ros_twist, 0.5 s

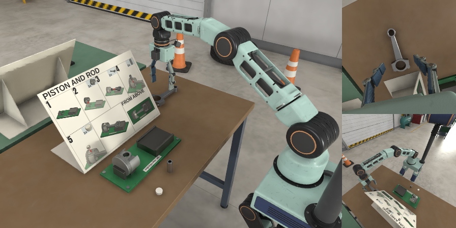R 689 -110 90, -1 1 -100, -100 2 1, 96. Base. Camera -30 717 728, 50 -62 -60, -78 -63 1

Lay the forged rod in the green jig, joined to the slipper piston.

twist: {linear: {x: 0.002, y: -0.001, z: -0.015}, angular: {x: -0.01, y: 0.01, z: -0.01}}
gripper: {position: 0.096}
cmd_vel: {linear: {x: 0.000, y: 0.000}, angular: {z: 0.000}}
